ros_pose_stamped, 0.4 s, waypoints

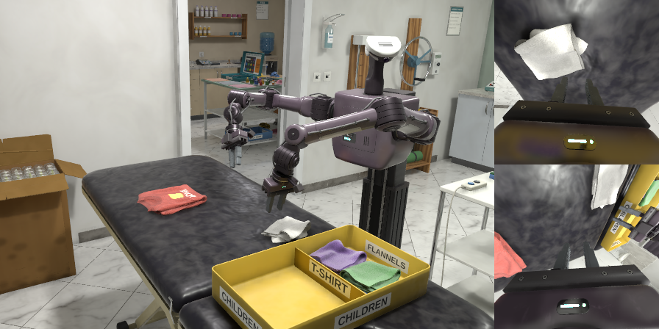R 497 -300 1045, 37 51 -78, -11 86 50, 26. L 536 -43 956, -6 -29 -96, 98 -21 0, 34. Base. Camera 1561 959 1576, -63 -71 -31, -75 66 2
right_pose: {position: {x: 0.4970, y: -0.3002, z: 1.0455}, orientation: {x: -0.004, y: 0.943, z: 0.268, w: 0.195}}
right_gripper: {position: 0.0256}
left_pose: {position: {x: 0.5357, y: -0.0427, z: 0.9563}, orientation: {x: 0.770, y: 0.620, z: -0.115, w: 0.094}}
left_gripper: {position: 0.0345}
base: {forward: 0.0000, left: 0.0000, turn_left: 0.000}

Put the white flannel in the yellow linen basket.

right_pose: {position: {x: 0.5074, y: -0.2489, z: 1.0237}, orientation: {x: -0.217, y: 0.927, z: 0.246, w: 0.183}}
right_gripper: {position: 0.0286}
left_pose: {position: {x: 0.5327, y: -0.0293, z: 0.9526}, orientation: {x: 0.750, y: 0.648, z: -0.102, w: 0.085}}
base: {forward: 0.0000, left: 0.0002, turn_left: 0.000}
